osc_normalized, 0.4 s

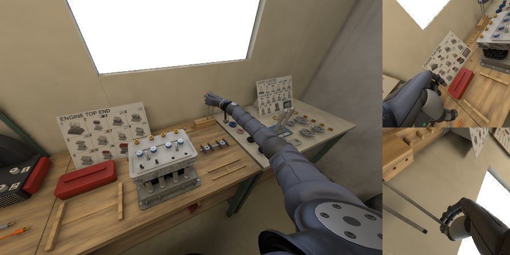R 816 -464 250, 92 -40 0, 40 92 0, 3, tips 15 36 124, 24 54 125, 6 54 126, -10 43 56, -22 42 51. L 470 371 351, -1 0 -100, -91 42 1, 43, tips 15 -7 125, 15 -87 126, 6 -43 74, -10 -40 66, -21 -39 60. Base. Head -23 39. Camera 129 -34 626, 72 -31 -63, -39 -92 0

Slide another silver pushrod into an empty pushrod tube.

[-0.061, 0.053, 0.305, -0.002, 0.001, 0.040, 1.00, 0.000, 0.000, 0.000, 0.000, 0.000, 0.000, 0.000, 0.000, 0.000, 0.000, 0.000, 0.000, 0.000, 0.000, 0.000, 0.000, 0.000, 0.000, 0.000, 0.000, 0.000, 0.12, 0.000, 0.000, 0.000, 0.000, 0.000, 0.000, 0.000, 0.000, 0.000, 0.000, 0.000, 0.000, 0.000, 0.000, 0.000, 0.000, 0.000, 0.000, 0.000, 0.000]
